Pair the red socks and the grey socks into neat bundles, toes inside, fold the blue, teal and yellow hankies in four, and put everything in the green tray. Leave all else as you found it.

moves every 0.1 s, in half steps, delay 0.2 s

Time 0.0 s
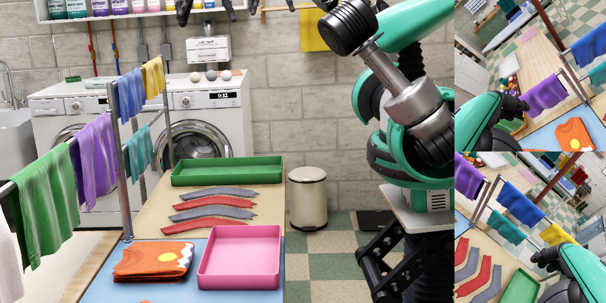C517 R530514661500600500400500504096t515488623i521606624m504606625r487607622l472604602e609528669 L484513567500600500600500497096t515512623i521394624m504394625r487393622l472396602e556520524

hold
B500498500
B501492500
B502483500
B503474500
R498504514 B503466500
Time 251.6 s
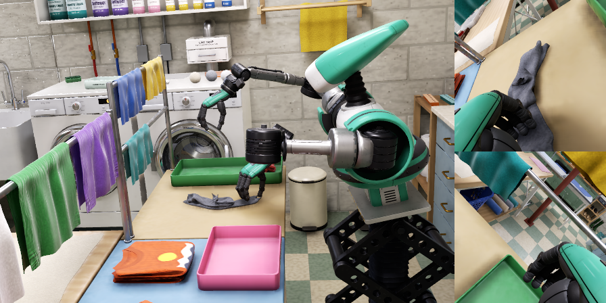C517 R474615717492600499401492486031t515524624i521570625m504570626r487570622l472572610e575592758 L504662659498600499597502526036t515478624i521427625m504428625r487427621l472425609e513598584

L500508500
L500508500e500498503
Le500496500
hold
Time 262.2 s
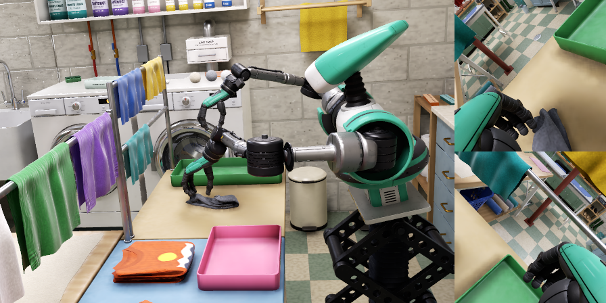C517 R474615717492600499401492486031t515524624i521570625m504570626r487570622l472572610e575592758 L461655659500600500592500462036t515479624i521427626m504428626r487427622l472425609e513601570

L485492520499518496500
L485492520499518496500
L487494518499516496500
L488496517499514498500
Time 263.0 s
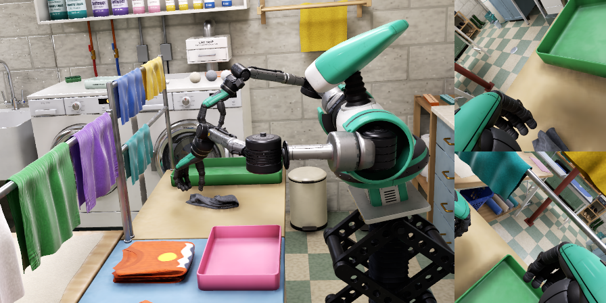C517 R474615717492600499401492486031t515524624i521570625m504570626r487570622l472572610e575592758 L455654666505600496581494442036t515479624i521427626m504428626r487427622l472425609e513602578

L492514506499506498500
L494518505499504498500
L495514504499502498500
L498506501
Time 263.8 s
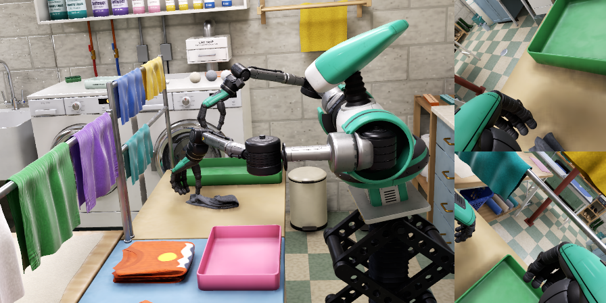C517 R474615717492600499401492486031t515524624i521570625m504570626r487570622l472572610e575592758 L453658667507600495578491437036t515479624i521427626m504428626r487427622l472425609e513604582

L503506497
L505508496
L505510493
L505514493
L503516495
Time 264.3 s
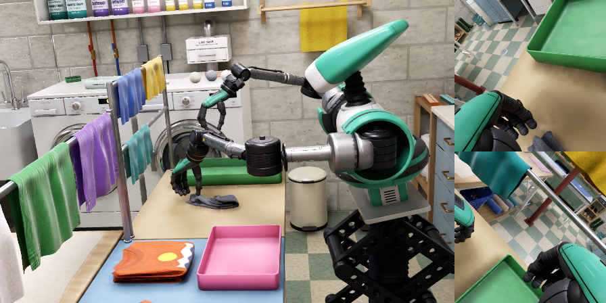C517 R474615717492600499401492486031t515524624i521570625m504570626r487570622l472572610e575592758 L454659667507600495578491437036t515479624i521427626m504428626r487427622l472425609e513605581

L502516499
L500514500
L501512502
L500510500
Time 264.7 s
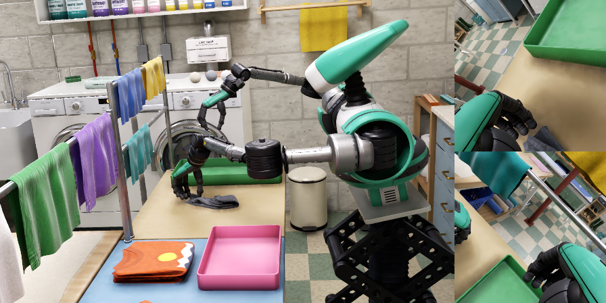C517 R474615717492600499401492486031t515524624i521570625m504570626r487570622l472572610e575592758 L454662666507600494578491437036t515479624i521427626m504428626r487427622l472425609e513607580

L502508499
L502506499
hold
hold
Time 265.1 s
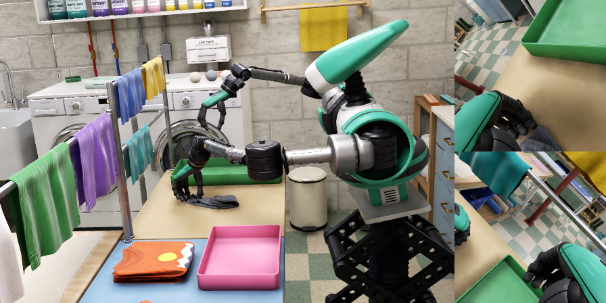C517 R474614717492600499401491486031t515524624i521570625m504570626r487570622l472572610e575592758 L454664666506600495578492437036t515479624i521428625m504428625r487427622l472425609e513607580

L503506497t500497500i500503500m500504500r500505499l501504500
L506506495t500495500i500505500m500505500r500506499l501506500
L506506495497502497500t500495500m500505500r500506500l500506500
L506506495t500496500i500506500m500506500r500505500l500505500
L505506496496500495500t500496500i500505500m500505500r500505500l500505500
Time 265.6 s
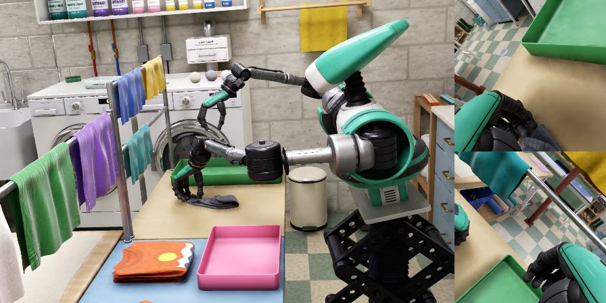C517 R474615717492600499401492486031t515524624i521570625m504570626r487570622l472572610e575592758 L455664666506600495577492437029t515475624i521431625m504433625r487433621l473430609e513607580

L506506495496500495500t500496500i500506500m500506500r500505500l500504500e498492504
L506506495493500495500t500496500i500506500m500506500r500505500l500504500
L506506495493500495500t500496500i500506500m500506500r500505500l500504500
L505506496494500492500t500496500i500506500m500506500r500505500l500504500
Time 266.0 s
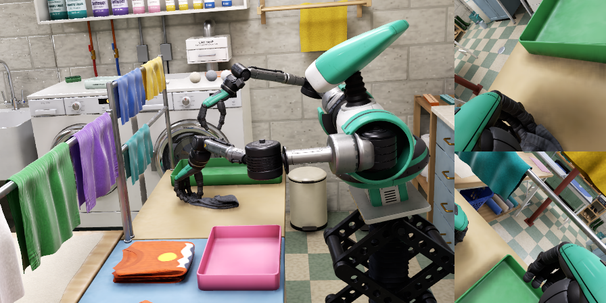C517 R474615717492600499401492486031t515524624i521570625m504570626r487570622l472572610e575592758 L455664665509599493577489437018t515470624i521436626m504440626r487439622l472436609e512606580

L505506496494500492500t500495500i500506500m500506500r500505500l500504500
L505506496494500492500t500495500i500506500m500506500r500505500l500504500
L505506496494500492500t500495500i500506500m500506500r500505500l500504500
L503506497492500491500t500494500i500506500m500507499r500505500l500504500
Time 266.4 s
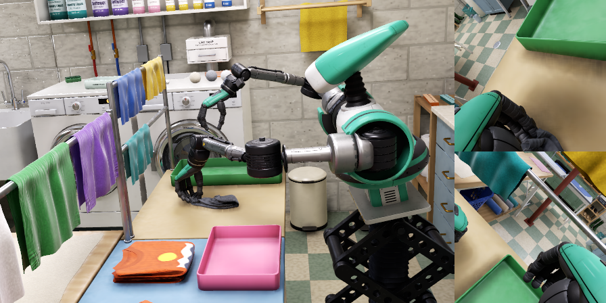C517 R474615717492600499401491486031t515524624i521570625m504570626r487570622l472572610e575592758 L456664665513599490577483438006t515466625i521444626m504447626r487446622l472441609e513606582

L503506497491500492500t500493500i500507499r500506500l500504500
L503506497492500493500t500493499i500507498l500505500
Lt501489497i499507498m501505498l500506500
Lt502481494i499510497m501507497
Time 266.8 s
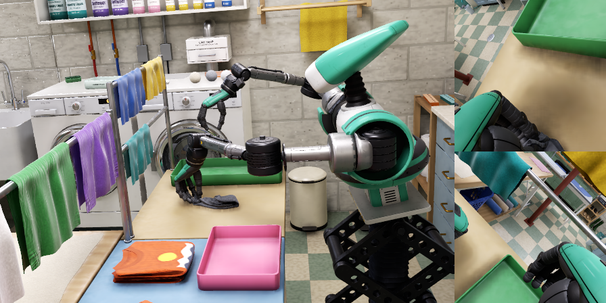C517 R474615717492600499401491486031t515524624i521570625m504570626r487570622l472572610e575592758 L457664664518597485576476439001t515465626i521449626m503450627r487452622l472447609e513606586

Lt503474490i498513495m501508496
Lt503472489i498514494m501509495
hold
hold
L502492496503498503500
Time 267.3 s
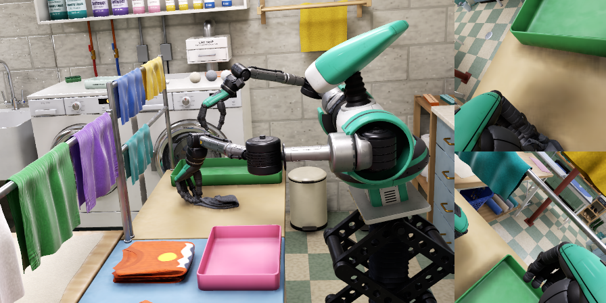C517 R474615717492600499401491486031t515524624i521570625m504570626r487570622l472572610e575592758 L457664664519597485575476439000t514464626i519449626m503451627r487453622l472451609e513606586

L505480493505496506500
L507470492508494509500
L509466492509494511500
L512464490510492512500
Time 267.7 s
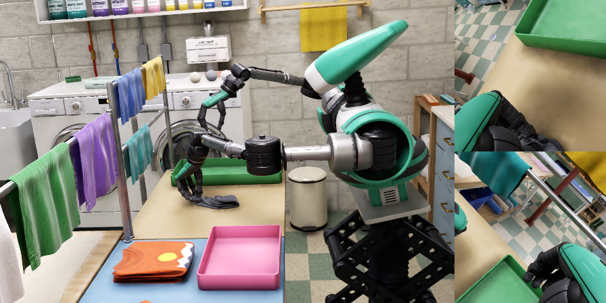C517 R474615717492600499401492486031t515524624i521570625m504570626r487570622l472572610e575592758 L458661664515598488578481440000t514464626i518449626m503451627r487453622l472451609e513604582

L515466490510490512500
L517468489511488514500
L518472488511488517500
L520476484511488517500e505480458
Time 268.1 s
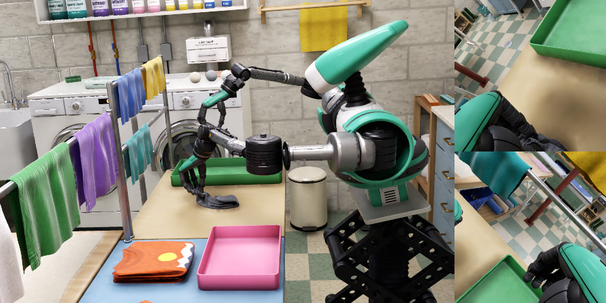C517 R474615717492600499401492486031t515524624i521570625m504570626r487570622l472572610e575592758 L460654662506600496583493445000t513464625i518449626m503451627r487453622l472451609e513601573

L522478485511486517500
L522482485510486515500
L522486485507486515500
L520490487506488513500
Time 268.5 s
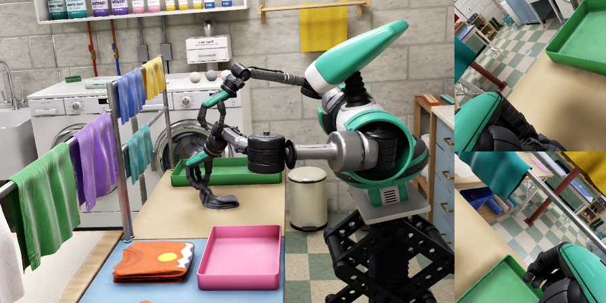C517 R474615717492600499401492486031t515524624i521570625m504570626r487570622l472572610e575592758 L464649660493600504588508453000t513464625i518449626m503451627r487453622l472451609e514597564

L518494488506488513500
L517496489506490511500
L514496492505492509500
L508498494
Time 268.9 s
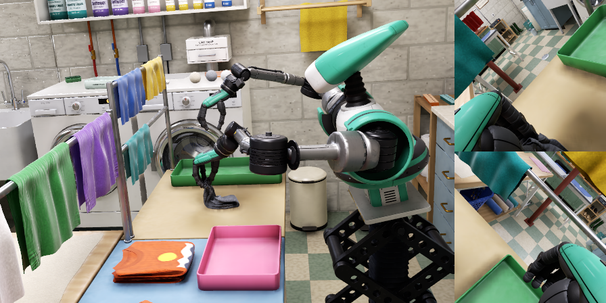C517 R474615717492600499401492486031t515524624i521570625m504570626r487570622l472572610e575592758 L467647657483598507590518461000t513463625i518448626m503451627r487453622l472451609e515597560

L503500497500498503500
hold
hold
L506500498501496502500
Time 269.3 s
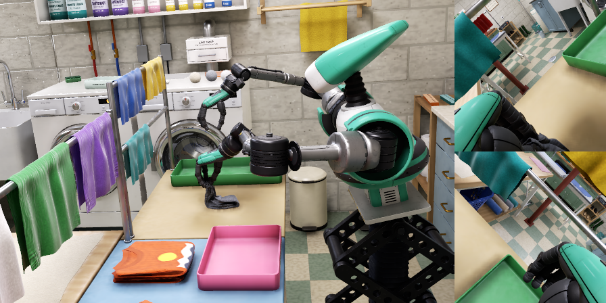C517 R474615717492600499401492486031t515524624i521570625m504570626r487570622l472572610e575592758 L468647656480598508591521463000t513463625i518448626m503451627r487453622l472451609e515597559

L512500496502492506500
L518500493503490507500
L519500492503488510500e500496500
L521500494503488510500
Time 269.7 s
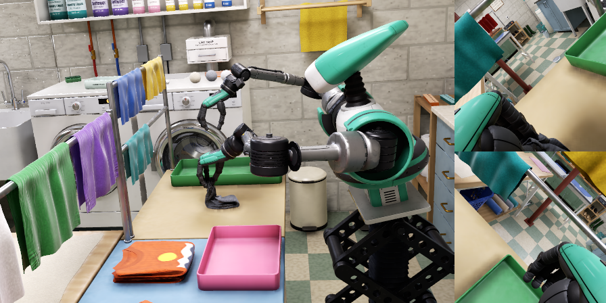C517 R474615717492600499401492486031t515524624i521570625m504570626r487570622l472572610e575592758 L470647656477597508591525468000t513463625i518448626m503451627r487453622l472451609e515598559

L522502495504486512500
L525502496503484513500
L526504497504484515500
L527506499503484516500
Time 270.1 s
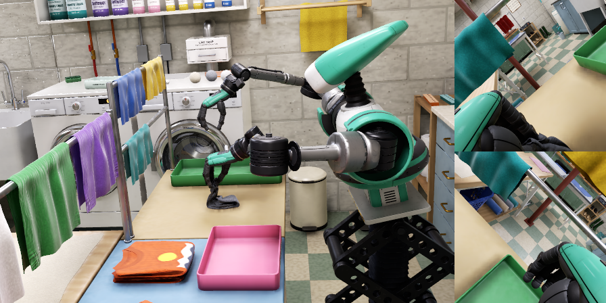C517 R474615717492600499401492486031t515524624i521570625m504570626r487570622l472572610e575592758 L474647654468594508592533478000t513463625i518449626m503451627r487453622l472451609e515598560

L524510498503484516500
L524512498501484514500
L524516498501484514500
L524518501501486514500
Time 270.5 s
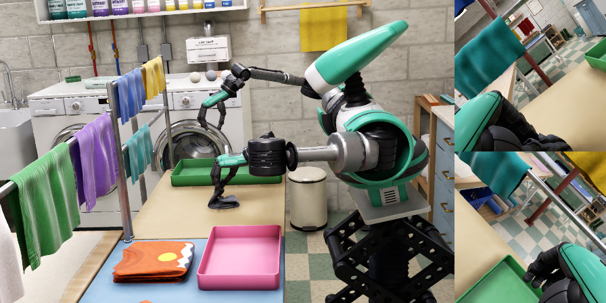C517 R474615717492600499401492486031t515524624i521570625m504570626r487570622l472572610e575592758 L479649654457590506589544489000t513463625i518449626m503450627r487453622l472451609e514600565

L521522501500486513500e496512537
L520524502500488513500e497512538
L520526502500490513500
L517528502500492510500
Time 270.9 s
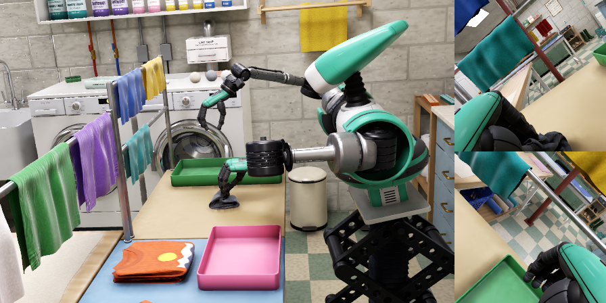C517 R474614717492600499401491486031t515524624i521570625m504570626r487570622l472572610e575592758 L483653654448585502585552497000t513463625i518449626m503450627r487453622l472451609e513603572

L511524501499494508500
L507516502
hold
hold
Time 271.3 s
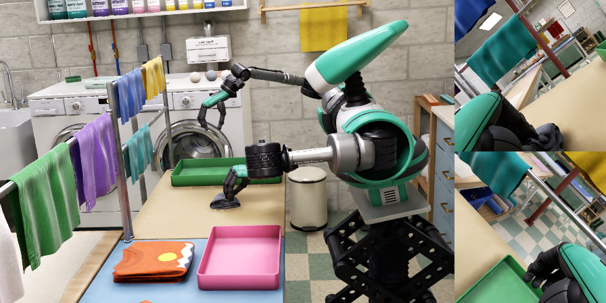C517 R474615717492600499401492486031t515524624i521570625m504570626r487570622l472572610e575592758 L486658655443582499582557501000t513463625i518449626m503450627r487453622l472451609e512607577

hold
L499498498502500499500
L499498498500498497500t504480492i502511496m501504497r500496501l499496501
L500498500501500494500t503497497i503496500m501490499r500488501l498489502
L500498500501500492500t502513499i502482501m500480499r499478501l499479501
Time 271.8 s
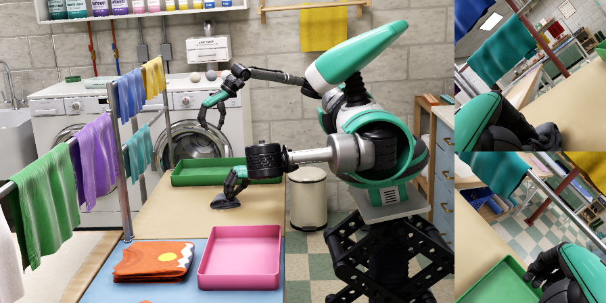C517 R474615717492600499401492486031t515524624i521570625m504570626r487570622l472572610e575592758 L485658654443582499582557501000t513463625i519448626m503450627r487452622l472450609e512607577

L500496500500500490500t501518500i500479500m501483499r500481500l501479499
L499496498500500490500t500518501i500482499m501485500r501489499
L499494498500500487500t500508500i500492499m501493500r501493499l502492499
L498494501499500483500i500498499
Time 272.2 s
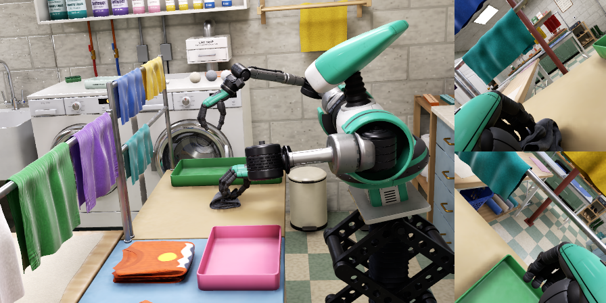C517 R474615717492600499401492486031t515524624i521570625m504570626r487570622l472572610e575592758 L485657654450586499586550501038t515480624i521427626m504428626r487430622l472426609e513607575

L498492501501500479500e500490487
L497492500501500476500
L497490500500502472500
L497490500499502470500
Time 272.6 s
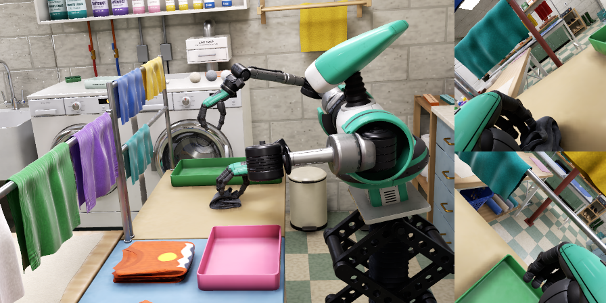C517 R474615717492600499401492486031t515524624i521570625m504570626r487570622l472572610e575592758 L486656655462592500592538502039t515480624i521426625m504426626r487426622l473423609e513605572

L494490499499500467500
L494492499499500467500
L496492501499500467500
L496492501499502467500e501496494
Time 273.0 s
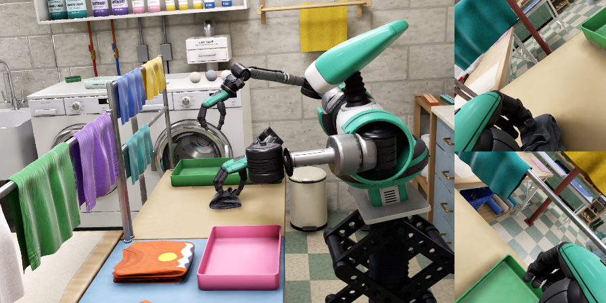C517 R474615717492600499401491486031t515524624i521570625m504570626r487570622l472572610e575592758 L485655655484599499599516501039t515480624i521426625m504426626r487426622l473423609e513606570

L497490500499502467500
L497490500501502469500
L498494501500500472500
L497494500500500474500
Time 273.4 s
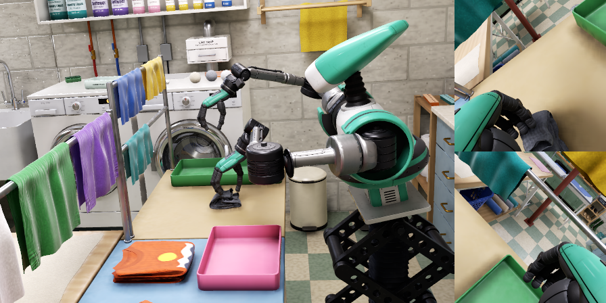C517 R474615717492600499401491486031t515524624i521570625m504570626r487570622l472572610e575592758 L486654655507600500600493500040t515480624i521426625m504426626r487426622l473423609e513606569

L497494500501500479500
L498496501502500483500
L501498502500500490500
L503498500499500493500
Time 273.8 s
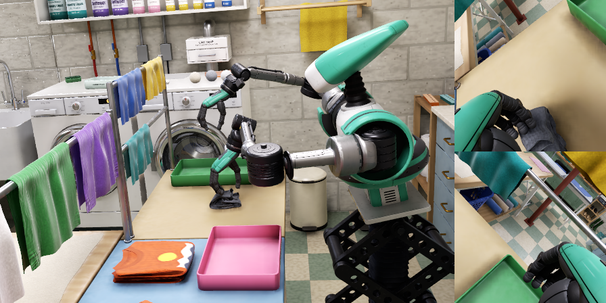C517 R474615717492600499401492486031t515524624i521570625m504570626r487570622l472572610e575592758 L486653655523597500597477500040t515480624i521426625m504426626r487426622l473423609e513607570

L504500499
L506502501
L510506500
L513506500
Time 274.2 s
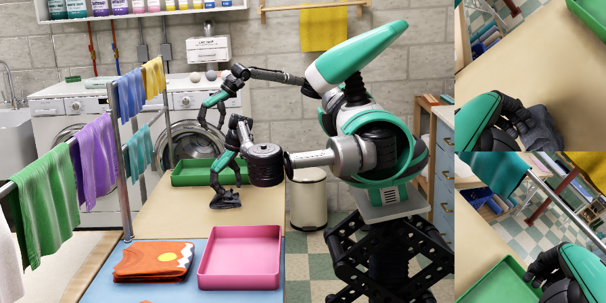C517 R474615717492600499401492486031t515524624i521570625m504570626r487570622l472572610e575592758 L487653655526597500597474500040t515480624i521426625m504426626r487426622l473423609e513607571

L513504500
L513502500
L513502500
L514502499
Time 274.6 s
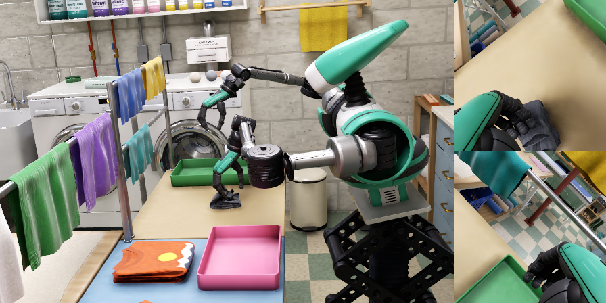C517 R474615717492600499401492486031t515524624i521570625m504570626r487570622l472572610e575592758 L489654655526597500597474500040t515480624i521426625m504426626r487426622l473423609e513608570

L514502499
L514502499
L516502500
L516500500e499494498
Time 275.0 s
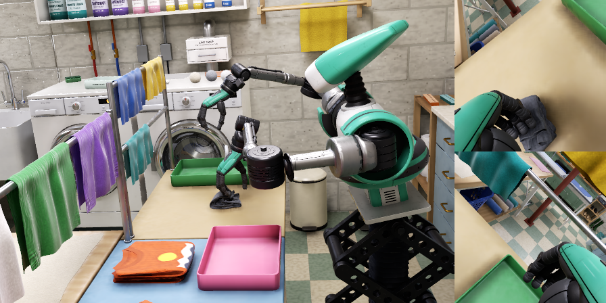C517 R474615717492600499401492486031t515524624i521570625m504570626r487570622l472572610e575592758 L492654655526597500597474500040t515480624i521426625m504426626r487426622l473423609e513608570

L516502500
L513502500
L513502500
L514502499
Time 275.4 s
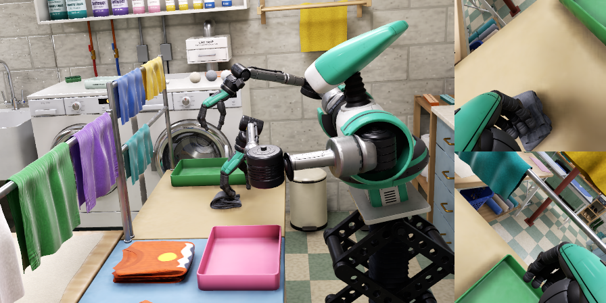C517 R474615717492600499401492486031t515524624i521570625m504570626r487570622l472572610e575592758 L495655655526597500597474500040t515480624i521426625m504426626r487426622l473423609e513608570

L516504500
L516504500
L513504500
L514502499
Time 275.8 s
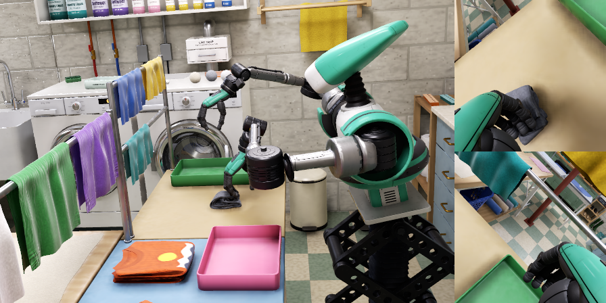C517 R474615717492600499401492486031t515524624i521570625m504570626r487570622l472572610e575592758 L498656655526597500597474500040t515480624i521426625m504426626r487426622l473423609e513609570

L514502499
L516502497
L514502499
L516502500
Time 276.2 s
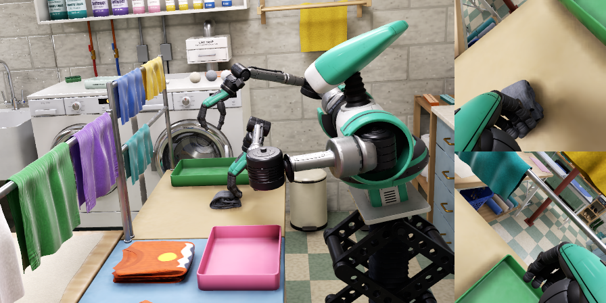C517 R474615717492600499401492486031t515524624i521570625m504570626r487570622l472572610e575592758 L501656655526597500597474500040t515480624i521426625m504426626r487426622l473423609e513609569

L513500500
L512494498
L509486498
L509478498
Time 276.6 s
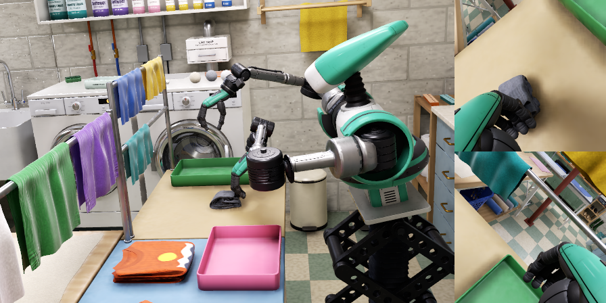C517 R474615717492600499401492486031t515524624i521570625m504570626r487570622l472572610e575592758 L503656655526597500597474500040t515480624i521426625m504426626r487426622l473423609e513609569

L506472498
L503468497
L502478499
hold
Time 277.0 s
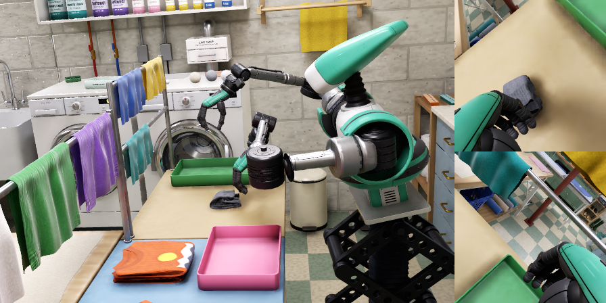C517 R474615717492600499401492486031t515524624i521570625m504570626r487570622l472572610e575592758 L505651654526597500597474500040t515480624i521426625m504426626r487426622l473423609e513607569

hold
hold
L500486490499502506500t500499500m500501499r500502500l500503500
L499472480500504513500t500493499i500502500m500502499
L496462473501506517500t500497500i500501500m500502500l500501500e505472471
